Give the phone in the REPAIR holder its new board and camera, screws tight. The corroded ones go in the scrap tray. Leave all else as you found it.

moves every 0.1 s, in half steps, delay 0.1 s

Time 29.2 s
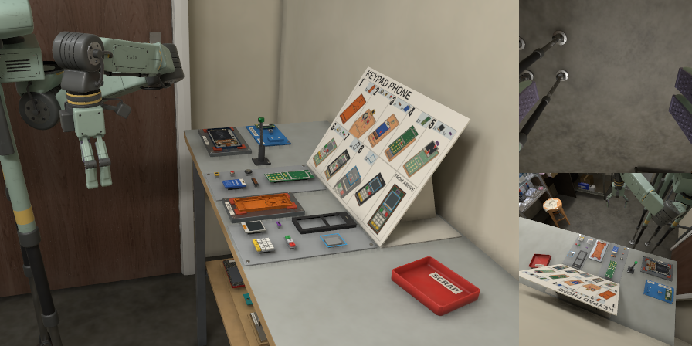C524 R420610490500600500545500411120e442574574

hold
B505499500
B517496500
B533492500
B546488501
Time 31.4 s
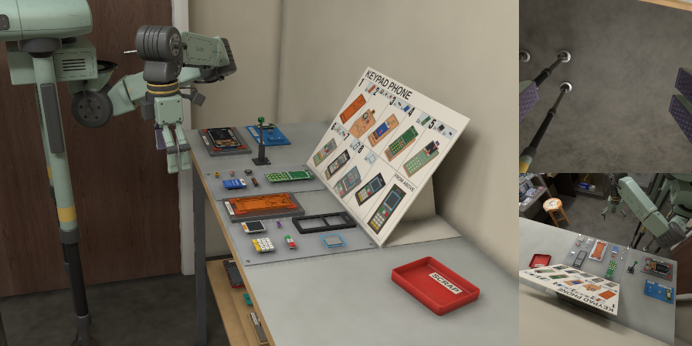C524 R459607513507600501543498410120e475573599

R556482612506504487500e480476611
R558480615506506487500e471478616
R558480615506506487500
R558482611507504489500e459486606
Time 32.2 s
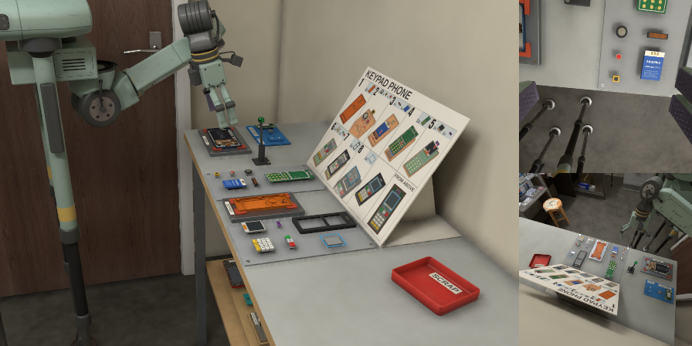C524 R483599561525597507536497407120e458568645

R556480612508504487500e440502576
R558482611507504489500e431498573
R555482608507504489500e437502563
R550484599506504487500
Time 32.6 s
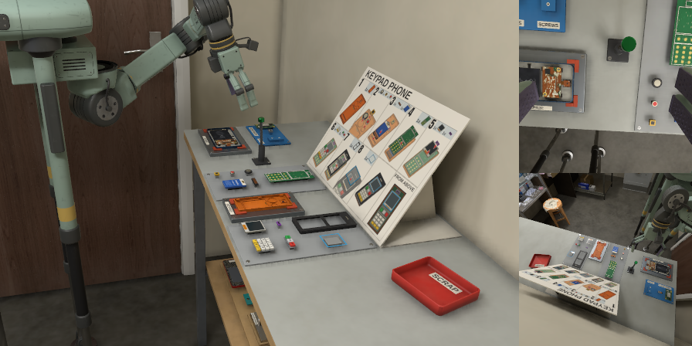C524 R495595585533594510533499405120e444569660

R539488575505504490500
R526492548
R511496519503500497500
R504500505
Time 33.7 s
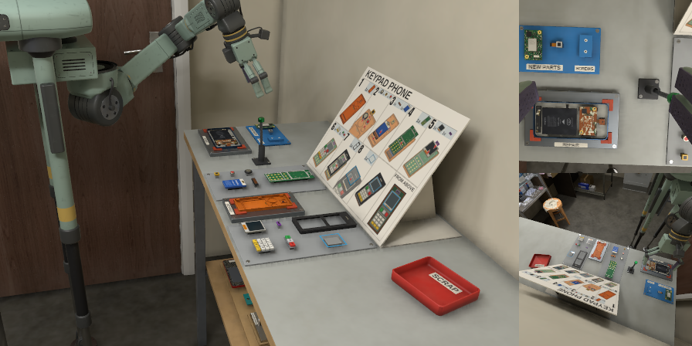C524 R502593599539591513530500405120e439572665

hold
hold
R499498498501510504460
R500498494505524507460
R504498488511546513460e502490493
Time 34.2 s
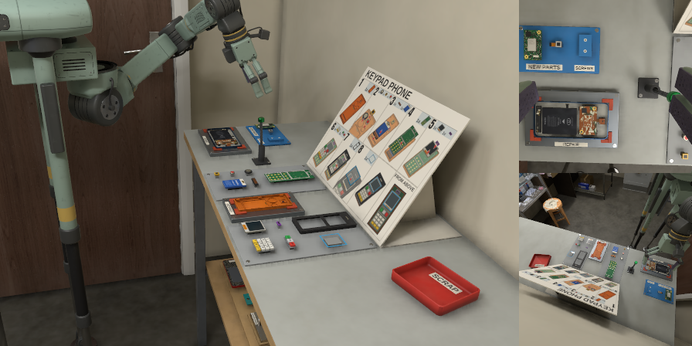C524 R502593599538592512525502403119e440572665

R505498483514564516460e505488490
R505496479517578517460
R507496476514584516460
R507496476516586516460e518502485
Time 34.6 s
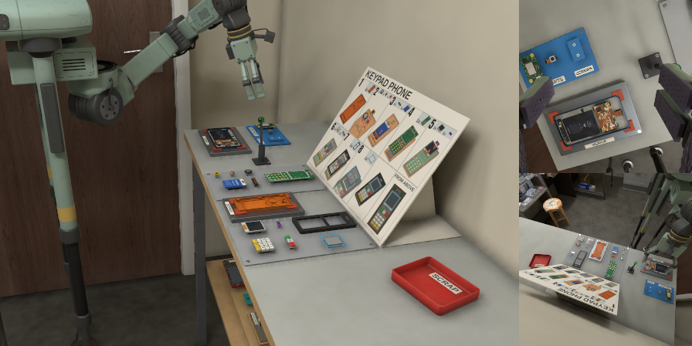C524 R503592595531595505476512404088e443572662

R505498479515586512460e512496487
R505500479517586505466
R507504478518586502500
R507506476519588500500e511496488
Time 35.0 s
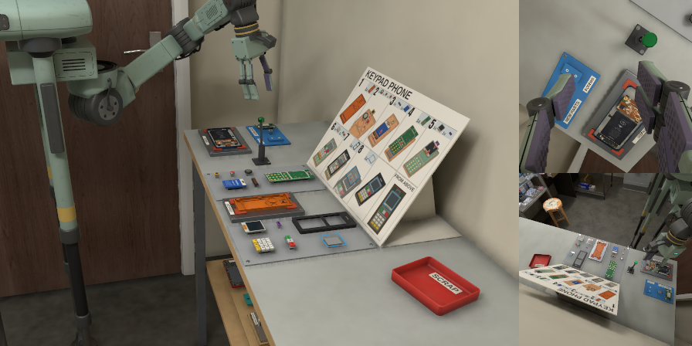C524 R505592591525597499423519439051e447573659

R507506476520588497500e507492489
R505506479520586497500
R507508478520586502500
R508510480519586506500e514492480
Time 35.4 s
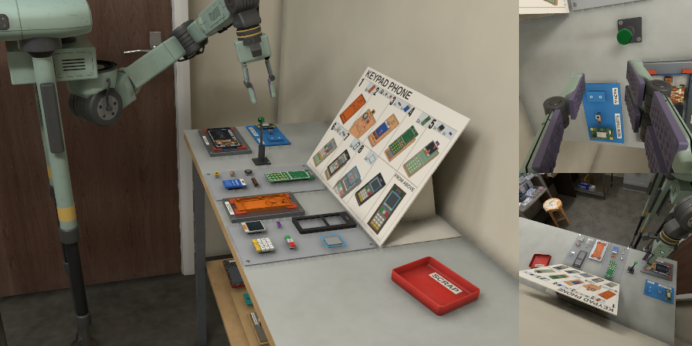C524 R506593586524597497403524501040e451574656

R505512479519586510500e515490478
R503514478516588516500e523496470
R505518479515586518500e525496468
R506516481511584519500e527502467
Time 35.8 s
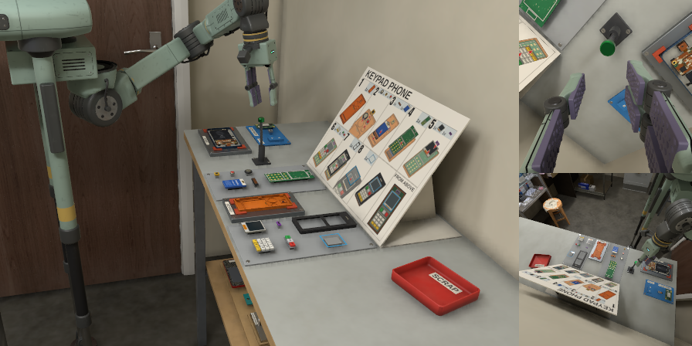C524 R507596581513599498422511561040e455572651

R504512482508576516500e525500468
R504512486505558513500e512492479
R501508491503538508500e505490485
hold
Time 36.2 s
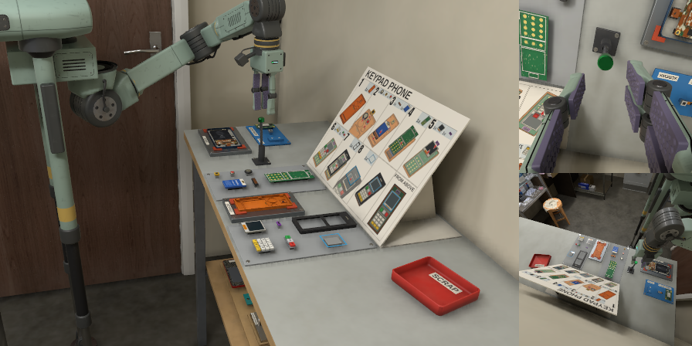C524 R508599578501600500460500592040e459571646

R500500500500504500500
hold
R500500500
R500502500
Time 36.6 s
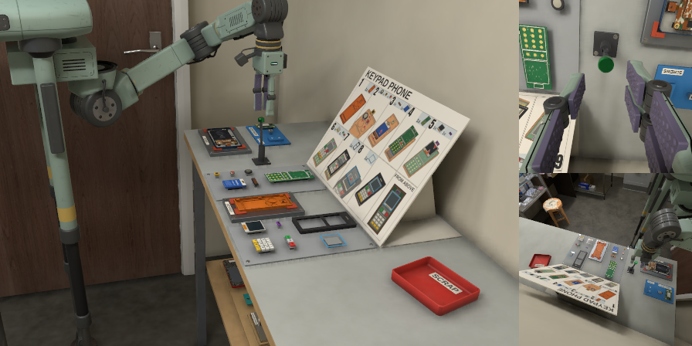C524 R508599578500600500464500593040e459571645

R497512499
R496526499501500497488
R496548499501500496500
R496564499501500496500
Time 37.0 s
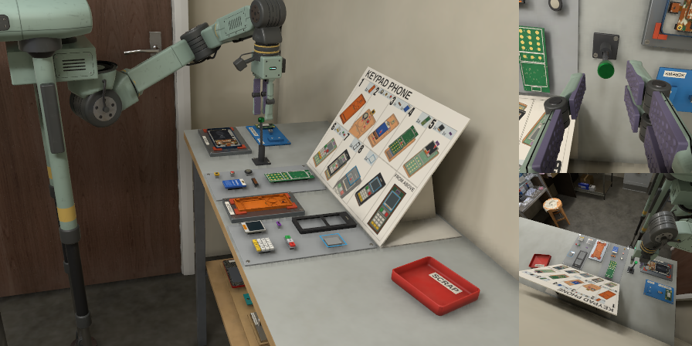C524 R507605577502600500464500593034e458574648

R497576499
R500576500
R503556501
R500532500
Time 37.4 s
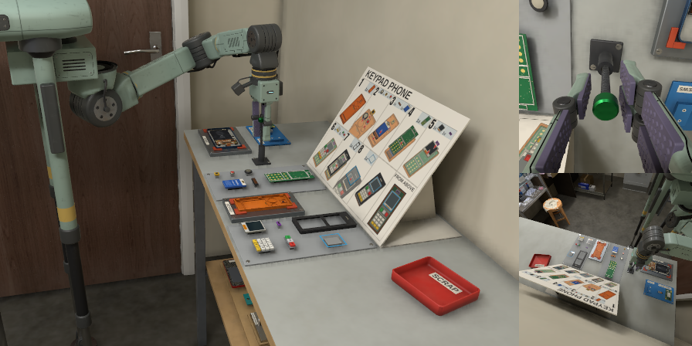C524 R507619577503600501464500593028e459581651

R500514500
hold
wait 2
R500498500500500500472
hold
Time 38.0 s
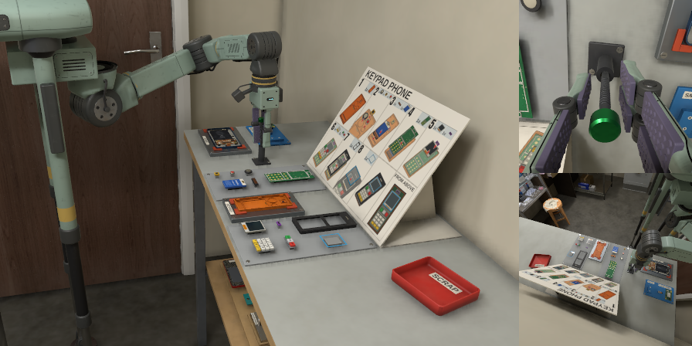C524 R507621577503600501464501593028e459582651

hold
hold
hold
hold
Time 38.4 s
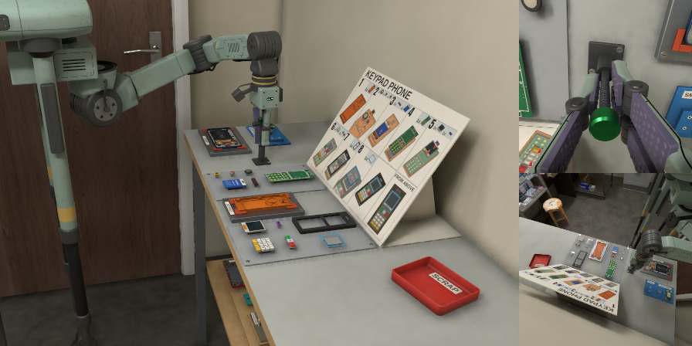C524 R507621577503600501464501593007e459582651

hold
hold
hold
hold
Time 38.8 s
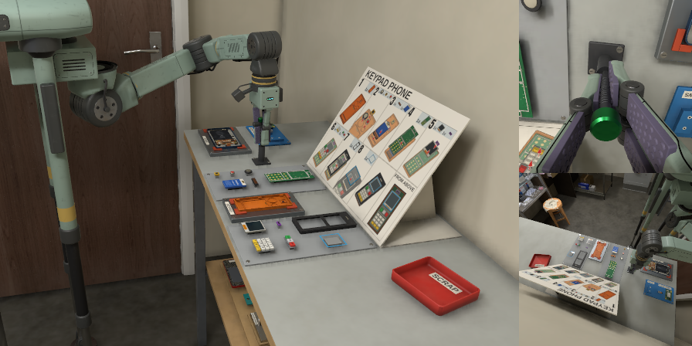C524 R507621577503600501464500593006e459582651

R499490498
R499476498
R498452501
R496436501500502500500
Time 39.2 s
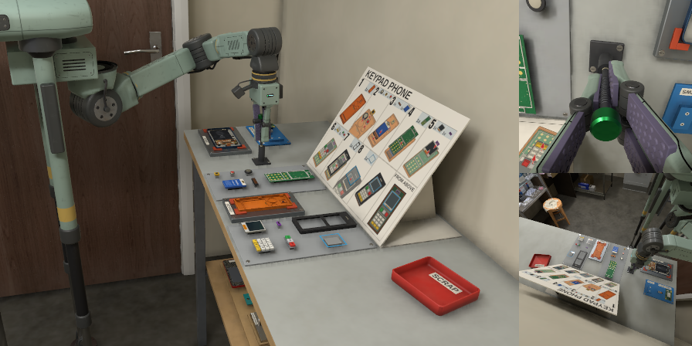C524 R507614577503600500464501593006e459579650

R489436512501514502500
R480448526501530502500
R465478551499552504500e461486539
R451504570499574504500e439490562
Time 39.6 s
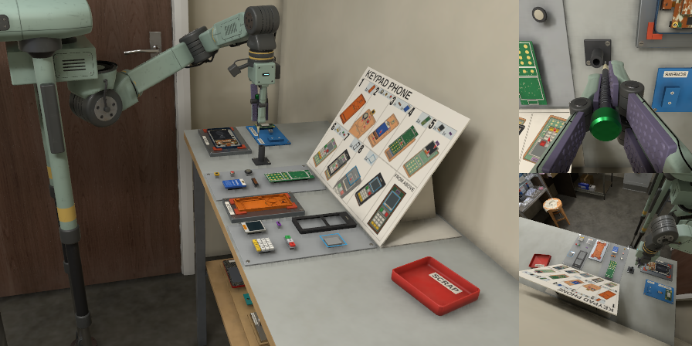C524 R503605583502600500485500599006e454575653

R443528579499584504500e432510573
R443540573499582504500e429516570
R456542556501564502500e446518551
R470536536501540502500e468526535
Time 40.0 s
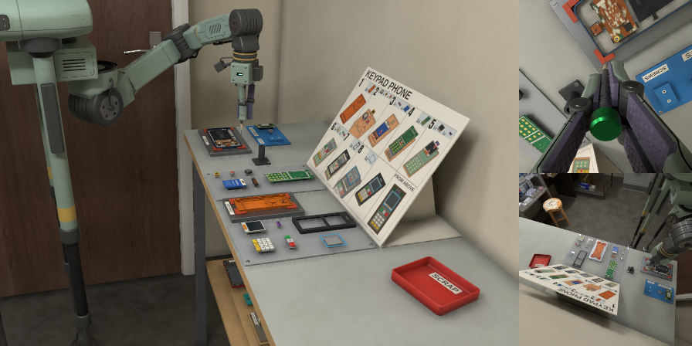C524 R491613598500600499540501592006e440578667

R485526518501520502500
R496516506
hold
hold
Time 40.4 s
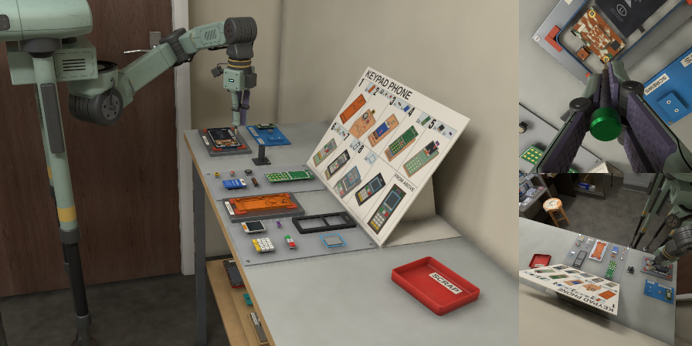C524 R489617600499600500548501588006e438581670

hold
R500502500
R500504500
R500504500
R501504502
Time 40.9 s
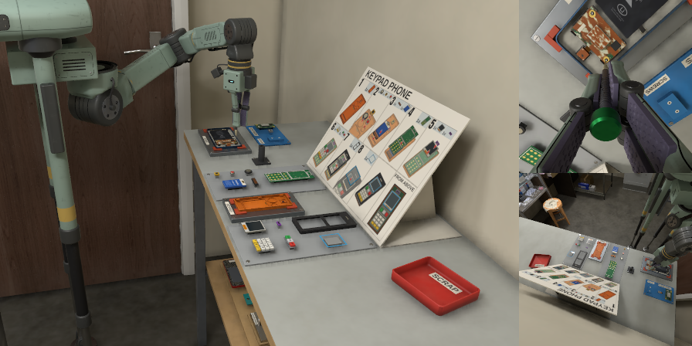C524 R490617600499600500548501588006e438581670

hold
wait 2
R500502500
R500506500
R500506500
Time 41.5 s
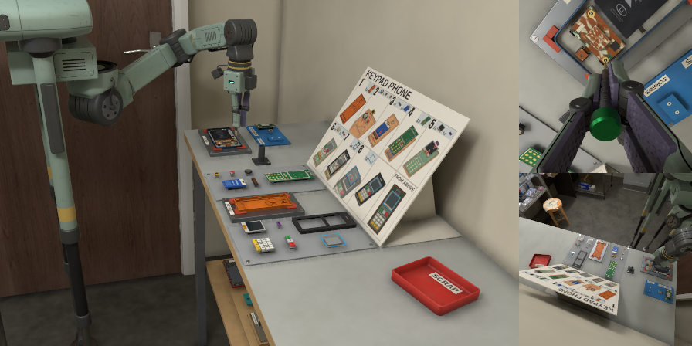C524 R490618600499600500548501588006e438582670

R500506500
hold
hold
R500506500500476500500
R501506502502446499500
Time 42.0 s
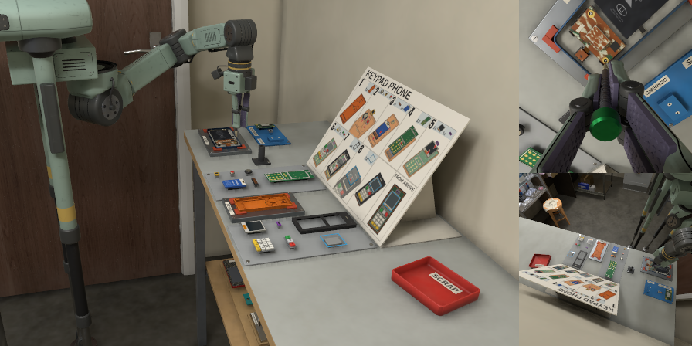C524 R490618600500600500542500591006e438581670

R499506504502414499500
R500506506500392500500
R500506506500380500500e467448497
R498506507500376500500e478468497
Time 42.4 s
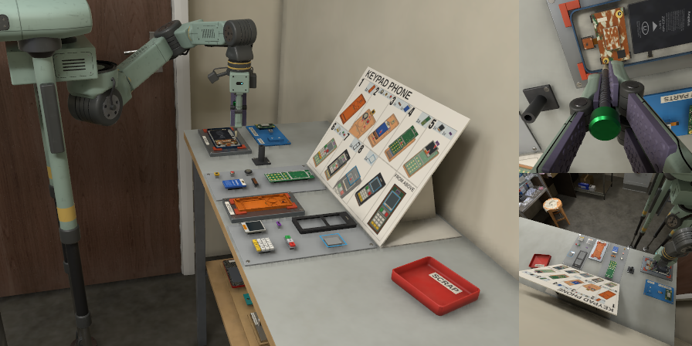C524 R490618601500600500472500596006e433572670

R498506507500376500500e488492502
R496504506500380500500e492498503
R495504504500380500500e495500504
R494504502502378499500e490490501
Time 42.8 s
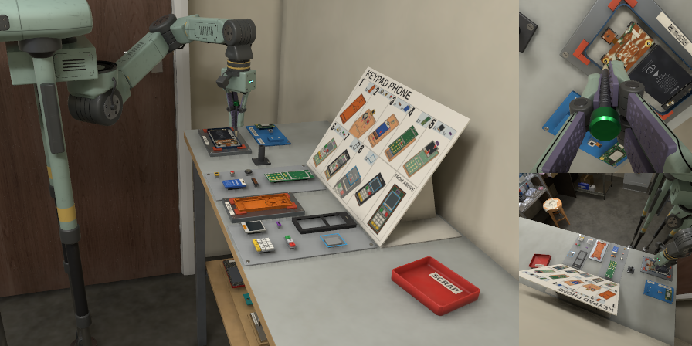C524 R489618602500600500408500539006e431571670

R494504502500376500500e494498502
R494506502500376500500e497504503
R494504500500376500500e496496499
R495504498501378502500e497496499
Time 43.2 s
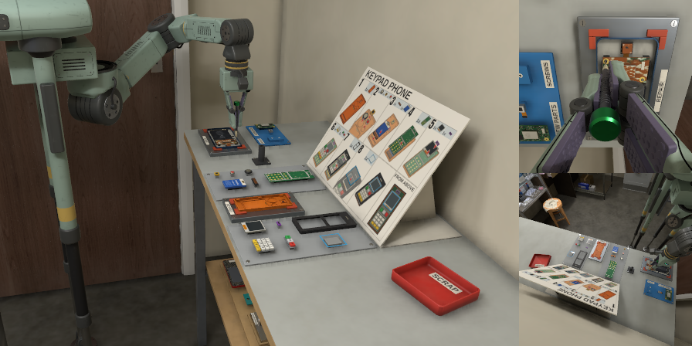C524 R487618602500600500412500453005e429570670

R494504496501376502500e500500500
R496504495500378500500e500498500
R496504495500380500500e502502499
R498504494500378500500e506506500
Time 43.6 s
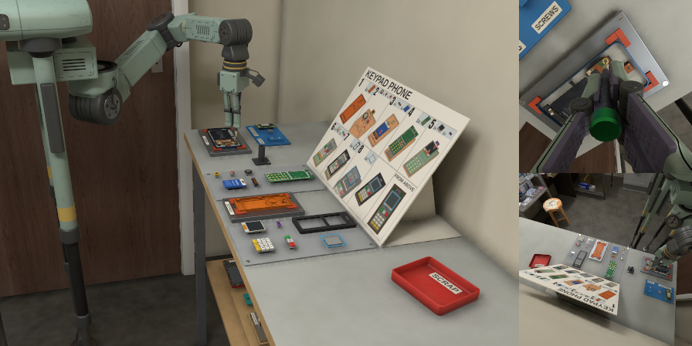C524 R487618601500600500482500402005e429569670

R500504494501378502500e505498496
R502504493501376502500e507498495
R502504495500376500500e512512498
R505504496500378500500e513516502
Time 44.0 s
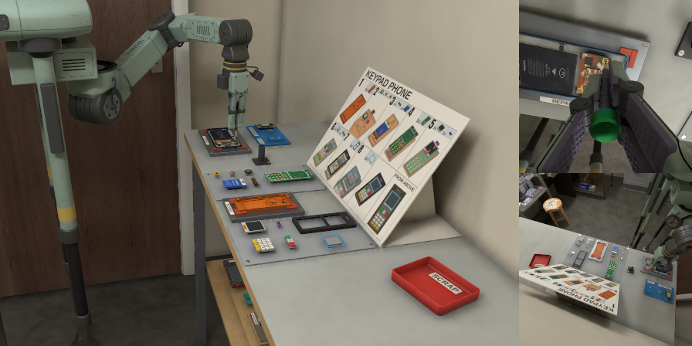C524 R487618600500600500565500424005e431570669

R505504496500378500500e505498496
R506504498501382502500e505498496
R504504499500404500500e503498497
R504504501500434500500
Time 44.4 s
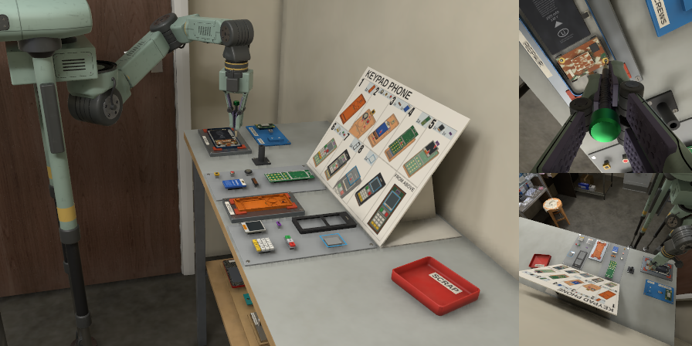C524 R488618599500600500600500495005e432570669

R500500500500484500500
R498494501500536500500
R496494501500580500500
R494496502500608500500
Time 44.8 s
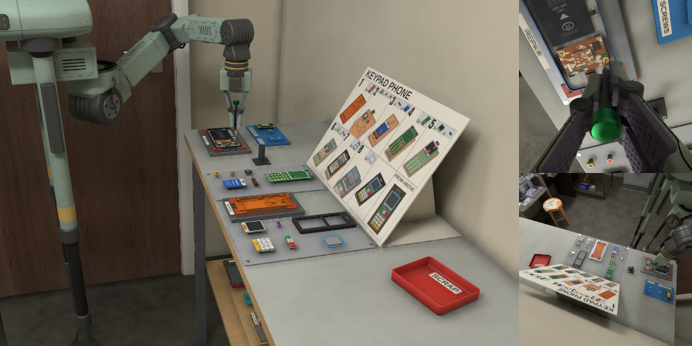C524 R487617599500600500594500467005e433572670

R494500502500620500500
R497500503500618500500e510526505
R498502505501622502500e503508501
R496500508500620500500e494498502
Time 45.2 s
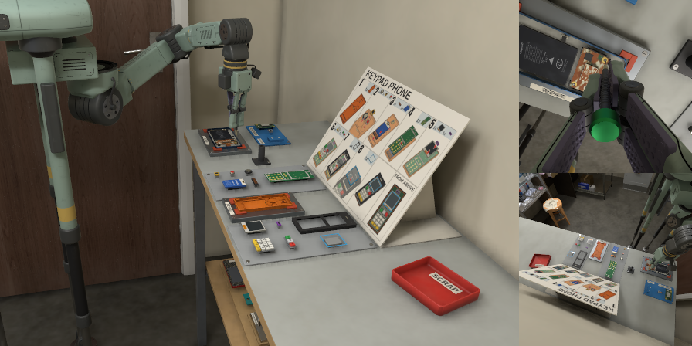C524 R487617600500600500545500411005e435579671

R498500507500620500500e495502504
R500500506500618500500e497504503
R502500506500622500500e494496502
R504500505500622500500e497500503
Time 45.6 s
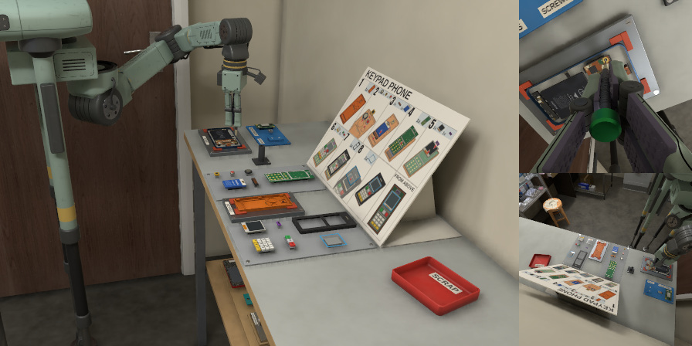C524 R487617602500600500459500409005e434579671

R504500505500620500500e501504502
R506500504500622500500e497496499
R505500502500622500500e502502499
R506500500500620500500e501502502
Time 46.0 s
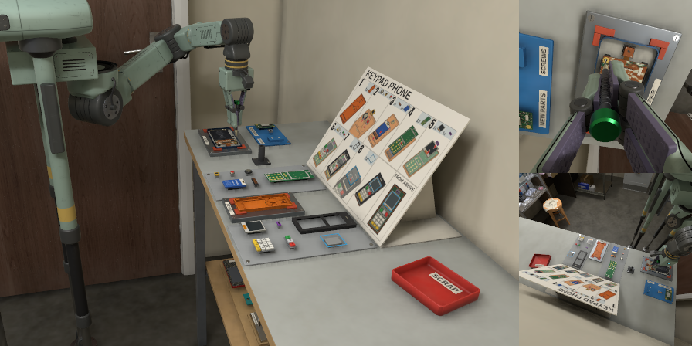C524 R488617602500600500403500474005e434579671

R508500499500620500500e499492498
R506500500500618500500e504502499
R506500498500620500500e502500499
R505500496500620500500e505500496
